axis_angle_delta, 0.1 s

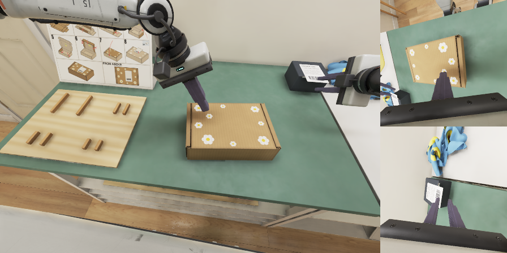R 682 -374 867, 77 2 -64, -64 -2 -77, 26. L 486 24 890, 6 -41 -91, -14 90 -42, 0. Base. Head 9 53. Camera 144 12 1233, 60 10 -79, 16 -99 0

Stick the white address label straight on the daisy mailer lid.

right position: 0.7 -0.1 -0.1
left position: 0.0 0.0 0.0
base: 0.0 0.0 0.0
